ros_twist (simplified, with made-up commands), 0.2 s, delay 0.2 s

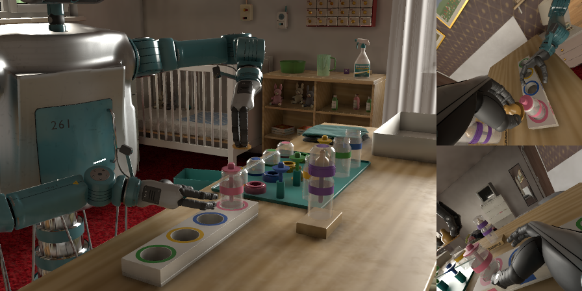R 415 144 886, 6 96 -26, 100 -6 0, 72, tips 15 3 124, 21 90 125, 4 90 125. L 414 276 989, 0 1 -100, -64 77 1, 24, tips 15 -27 124, 21 -65 125, 4 -65 126. Base. Camera 1260 -578 1291, -71 66 -25, 68 73 -1

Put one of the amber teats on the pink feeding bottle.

right_twist: {linear: {x: 0.000, y: 0.000, z: 0.000}, angular: {x: 0.00, y: 0.00, z: 0.00}}
right_gripper: {position: 0.072}
right_thumb: {thumb_x: 0.000, thumb_y: 0.000, thumb_z: 0.000}
right_index: {index_x: 0.000, index_y: 0.000, index_z: 0.000}
right_middle: {middle_x: 0.000, middle_y: 0.000, middle_z: 0.000}
left_twist: {linear: {x: 0.008, y: -0.045, z: -0.052}, angular: {x: -0.01, y: 0.04, z: -0.12}}
left_gripper: {position: 0.008}
left_thumb: {thumb_x: 0.000, thumb_y: 0.000, thumb_z: 0.000}
left_index: {index_x: 0.000, index_y: 0.000, index_z: 0.000}
left_middle: {middle_x: 0.000, middle_y: 0.000, middle_z: 0.000}
cmd_vel: {linear: {x: 0.000, y: 0.000}, angular: {z: 0.00}}
